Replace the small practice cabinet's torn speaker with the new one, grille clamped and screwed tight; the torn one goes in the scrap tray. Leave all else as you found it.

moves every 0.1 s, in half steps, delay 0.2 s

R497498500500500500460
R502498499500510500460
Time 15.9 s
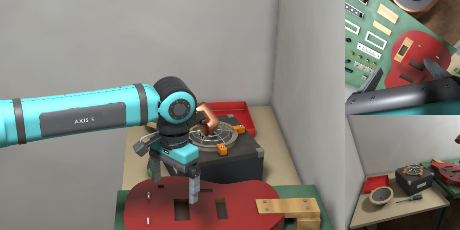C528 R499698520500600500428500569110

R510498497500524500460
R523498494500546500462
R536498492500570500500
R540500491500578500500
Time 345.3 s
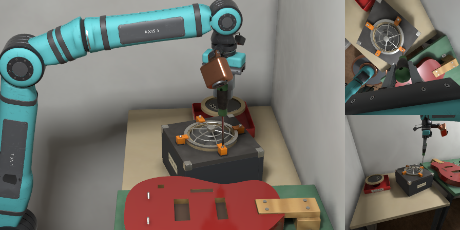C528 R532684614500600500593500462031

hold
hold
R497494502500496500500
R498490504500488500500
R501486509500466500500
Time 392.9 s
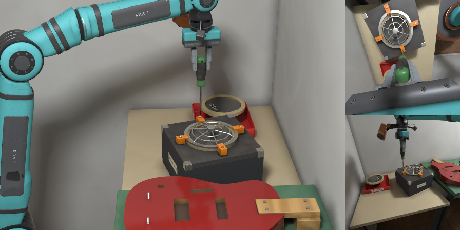C528 R518684661501600500404501472031

R497508500498512501500
R499506498498578501500
R499502498500622500500
R499502498500642500500
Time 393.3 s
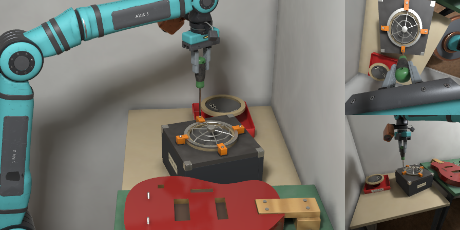C528 R518685661500600500416500446031

R498502497500650500500
R498502497500652500500
R498502497500654500500
R496502498499654498500
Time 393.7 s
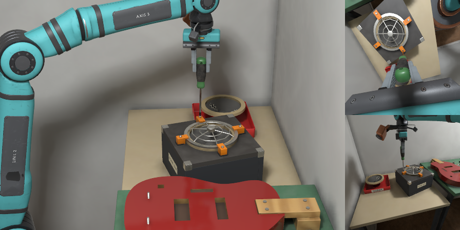C528 R518685661500600500401500517031

R496502498499654498500
R494502499499654498500
R494502499500654500500
R494502499500656500500
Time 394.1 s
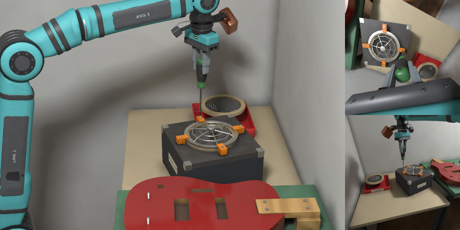C528 R518685660500600500446500584031

R494502499500656500500
R494502499500654500500
R496502501500654500500
R494502502500654500500
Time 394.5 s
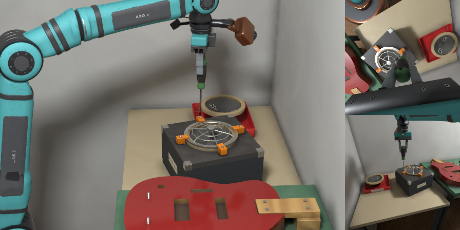C528 R518685660500600500526500596031

R495502503500654500500
R495502503500654500500
R497502502500654500500
R498502504500654500500
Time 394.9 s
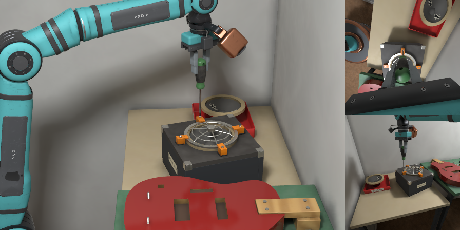C528 R517685660500600500589500546031

R498502504500654500500
R498502504500654500500
R500502503500652500500
R498502501500618500500
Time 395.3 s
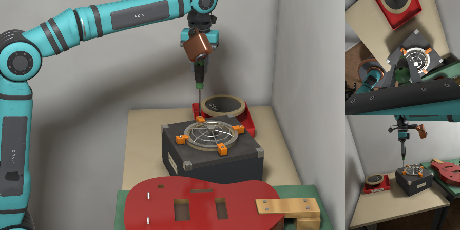C528 R517685661500600500594500466031

R498500501500572500500
hold
hold
hold
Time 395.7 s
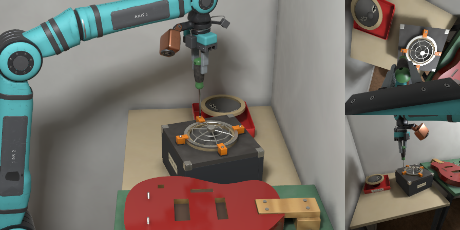C528 R517685661500600500558500419031

hold
R497494500500502500500
R497488500500496500500
R497488500500456500500
R496488498502410499500
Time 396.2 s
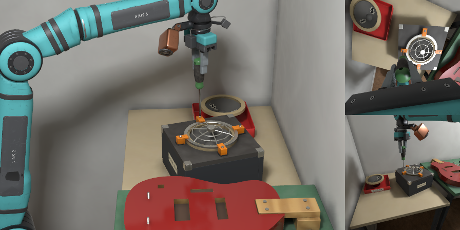C528 R517685661500600500556500417031

R498494497502374499500
R498496497500358500500
R498496497500350500500
R498496497500348500500
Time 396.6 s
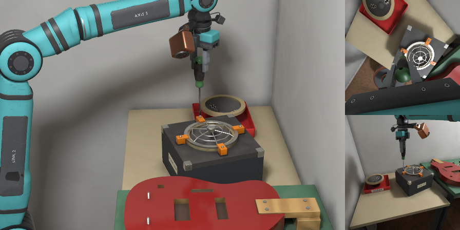C528 R517684661500600500587500451031

R498496497500346500500
R499496498500348497500
R499498498500348497500
R499498498502348499500
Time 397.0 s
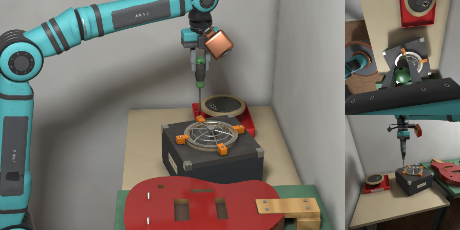C528 R517684660499600500595501530031

R500496497502346499500
R502496499500346500500
R500496500500346500500
R501498502500348500500
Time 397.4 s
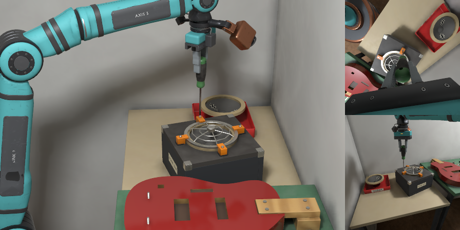C528 R518684660500600500542500591031

R498498501502348499500
R498496501503348500500
R498496501501346502500
R500496503500346500500
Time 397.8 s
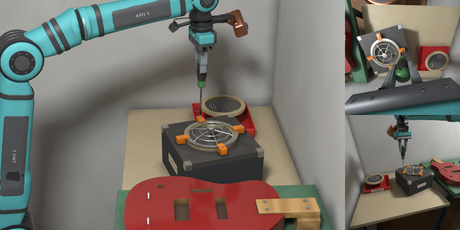C528 R518684660500600499461501592031

R500498503500346500500
R497496502500346500500
R497496502500348500500
R497496502498348501500
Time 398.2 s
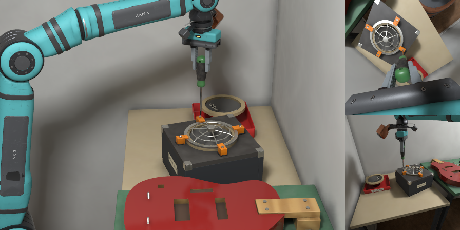C528 R518684661501600500406501533031

R497498502498352501500
R496504501498388501500
R496510501501438502500
R497510500501514502500
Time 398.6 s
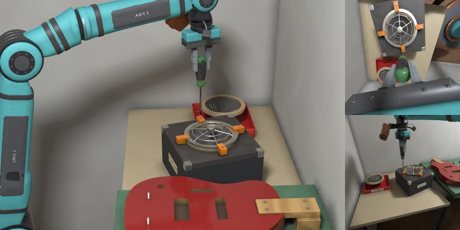C528 R518684661501600500411501454031

R499506498500578500500
R499502498500622500500
R499502498500642500500
R498502497500650500500
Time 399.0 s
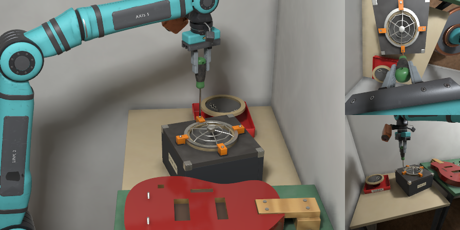C528 R518685661500600500409500459031

R498502497500652500500
R498502497500654500500
R496502498500654500500
R496502498500656500500
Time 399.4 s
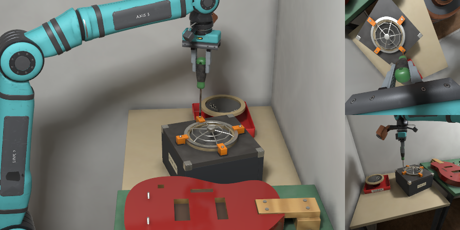C528 R518685661500600500407500537031

R494502499500654500500
R494502499500654500500
R494502499500654500500
R494502499500656500500
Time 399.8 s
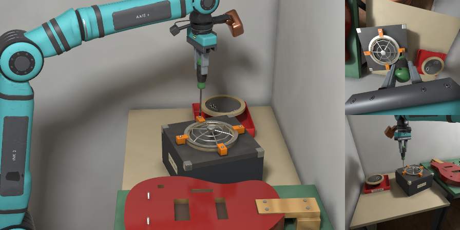C528 R518685660500600500465500594031

R494502502500656500500
R494502502500654500500
R495502503500654500500
R495500503500654500500
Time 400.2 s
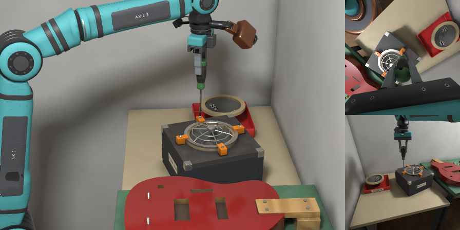C528 R518685660500600500546500589031

R497502502500654500500
R497502502500654500500
R497502502500654500500
R498500504500656500500
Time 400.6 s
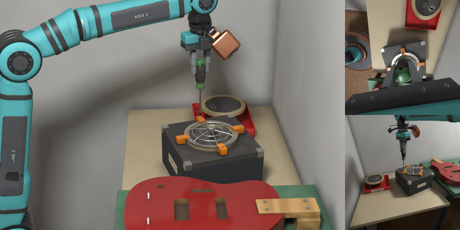C528 R517685660500600500596500527031

R498500504500656500500
R500502503500652500500
R498500501502616499500
R498500501502572499500
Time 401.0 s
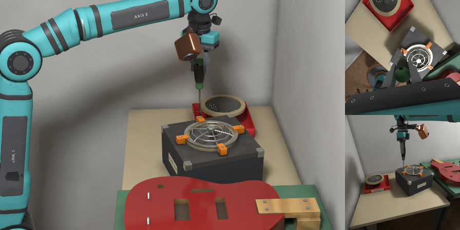C528 R517685661500600500585500447031

hold
hold
hold
hold
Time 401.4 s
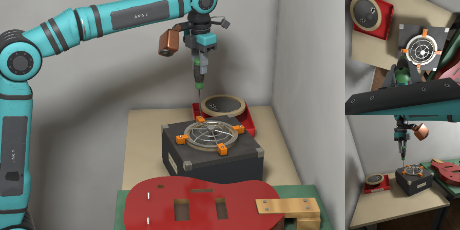C528 R517685661500600500557500418031

R498494501500502500500
R497488500500494500500
R497488500500456500500
R496488498502410499500
R498492497502374499500
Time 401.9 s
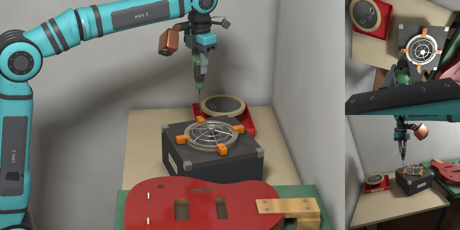C528 R517685661500600500556500417031

R498496497500356500500
R498498497500350500500
R498498497499348498500
R498496497499348498500
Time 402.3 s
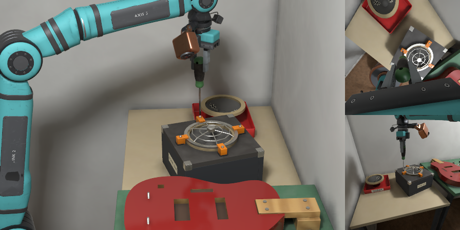C528 R517684661500600501592500460031

R499496498500348497500
R499496498502348499500
R502498499502348499500
R500496497500346500500
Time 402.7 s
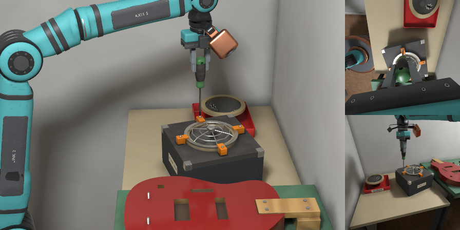C528 R517684660500600500592500540031

R500496500500346500500
R500496500500346500500
R500498500502348499500
R500498500502348499500
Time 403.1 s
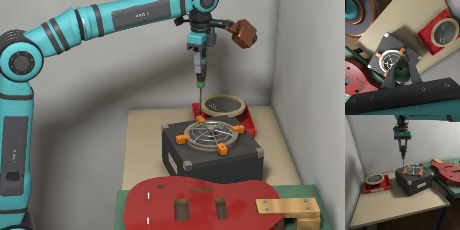C528 R518684660500600499532501595031

R498496501502348499500
R498496501500346500500
R498496504500346500500
R498498504500346503500
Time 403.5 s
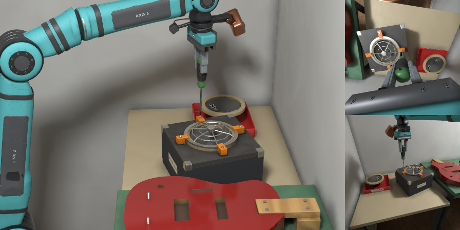C528 R518684660500600500452501588031

R497498502500348503500
R497498502500348503500
R497496502500348500500
R497496502500352500500
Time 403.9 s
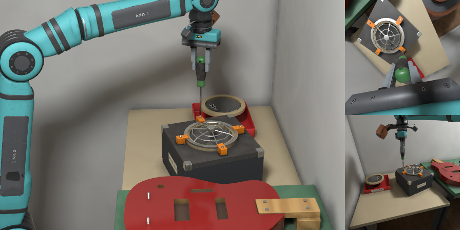C528 R518684661500600500403500523031

R496502501500388500500
R497508500500438500500
R497510500500512500500
R499506498500576500500
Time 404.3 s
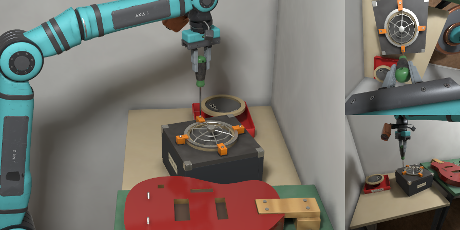C528 R518684661501600500415501448031

R499502498500622500500
R499500498500642500500
R499500498500650500500
R498502497500654500500
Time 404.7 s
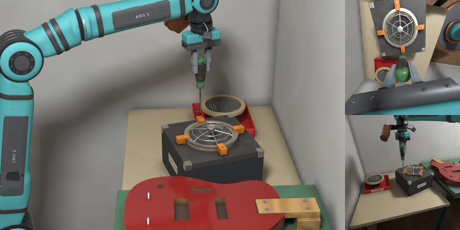C528 R518685661500600500405500468031

R498502497502654499500
R496500498502654499500
R496500498500654500500
R494500499500654500500
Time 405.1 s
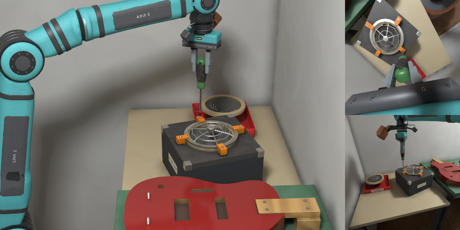C528 R518685660500600500412500547031

R494500499500654500500
R494500499499654498500
R494500499499654498500
R494500502500654500500
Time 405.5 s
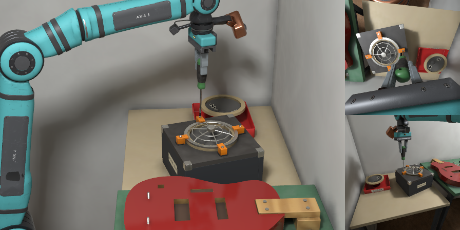C528 R518685660499600500475500597031

R494500502500654500500
R494500502500654500500
R495500503500654500500
R497500502500654500500
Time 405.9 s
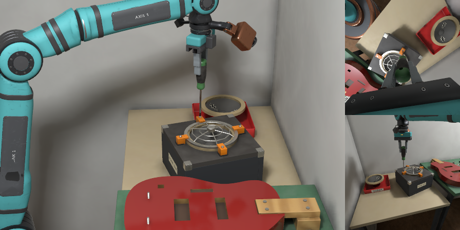C528 R518685660500600500554500584031

R497500502500654500500
R497502502500654500500
R498502504500654500500
R498502504500654500500
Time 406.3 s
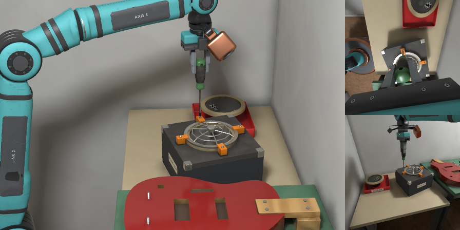C528 R517685660500600500599500517031

R500500503500652500500
R500500503500618500500
R498500501500572500500
hold
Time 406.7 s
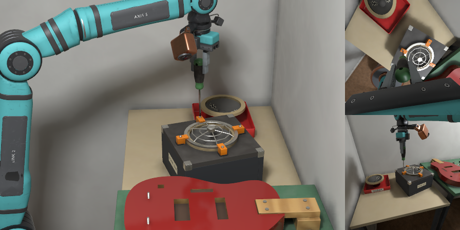C528 R517685661500600500579500438031

hold
hold
hold
R497494500500502500500
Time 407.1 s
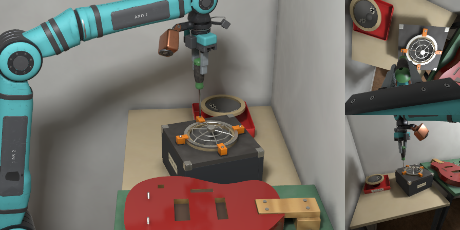C528 R517685661500600500556500417031

R497488500500494500500
R497488500500456500500
R498488497500410500500
R498494497500374500500
R498496497500356500500
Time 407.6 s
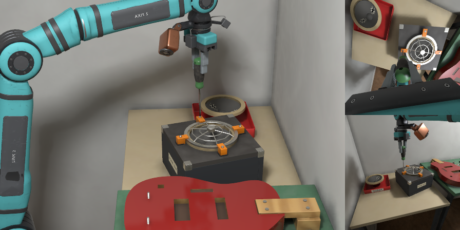C528 R517684661500600500560500420031

R498496497502350499500
R498496497502348499500
R498496497502348499500
R499496498499348498500
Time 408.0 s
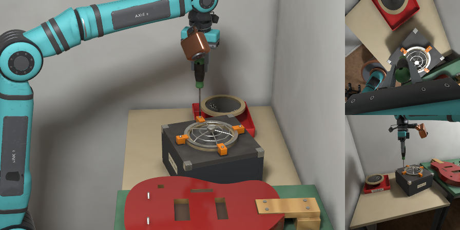C528 R517684661499600500598501479031

R499498498499348498500
R500498500502346499500
R500498500502346499500
R500496500502346499500
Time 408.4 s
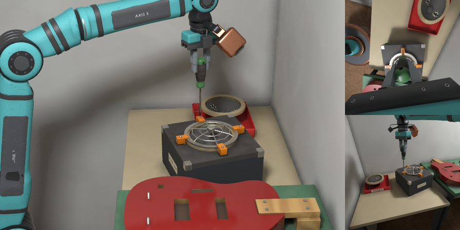C528 R517684660499600500582501558031

R500496500502348499500
R500496500500348500500
R500496500500348500500
R500498500500346500500
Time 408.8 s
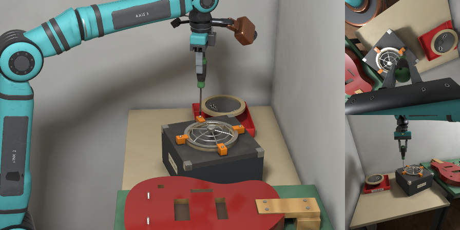C528 R518684660500600500512500599031

R498496501500346500500
R498496501501346502500
R497496502501348502500
R497498502501348502500
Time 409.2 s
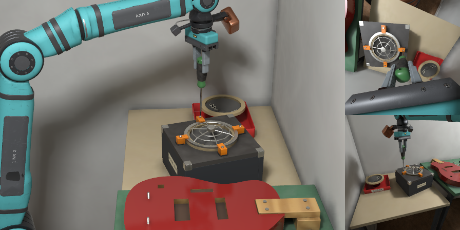C528 R518684660500600499434501576031

R497498502500348500500
R497496502500346500500
R497498502500352500500
R497504502498388501500
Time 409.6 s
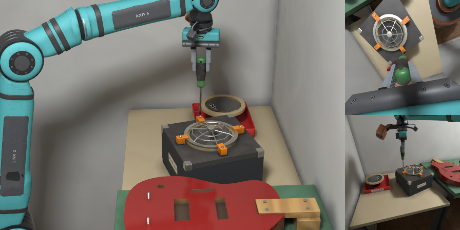C528 R518684661500600500400500503031

R496510501498438501500
R497510500498512501500
R499506498500578500500
R499500498500622500500
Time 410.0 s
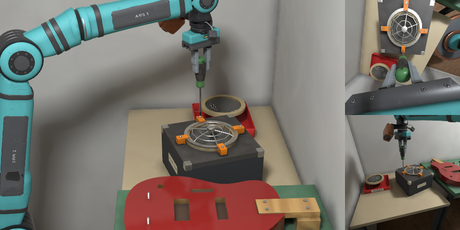C528 R518685661501600500419500441031

R499500498500644500500
R498500497500650500500
R498500497502654499500
R498500497502654499500
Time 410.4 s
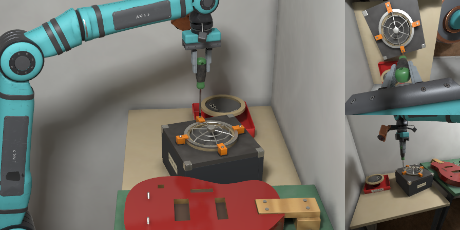C528 R518685661500600499401500487031

R496500498500654500500
R496500498500654500500
R494500499499656498500
R494500499499656498500
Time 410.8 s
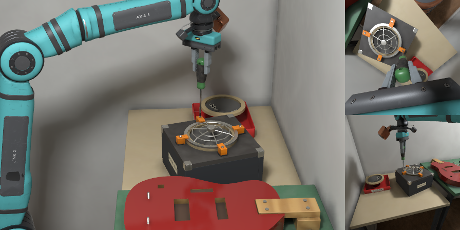C528 R518685660500600500423500564031

R494500499499656498500
R494500499500654500500
R494500499500654500500
R496500501500654500500
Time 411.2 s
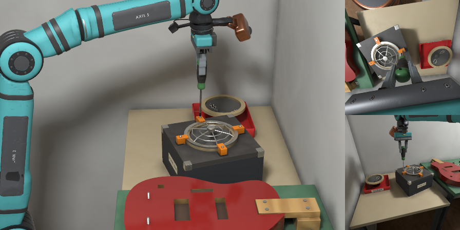C528 R518685660500600500495500600031

R494500502500654500500
R495500503500654500500
R495500503500654500500
R497500502500654500500
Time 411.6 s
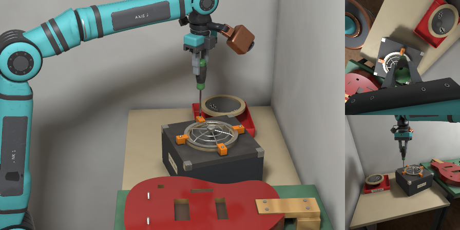C528 R517685660500600500571500571031

R498500504500656500500
R498500504500656500500
R498500504500656500500
R500500503500652500500
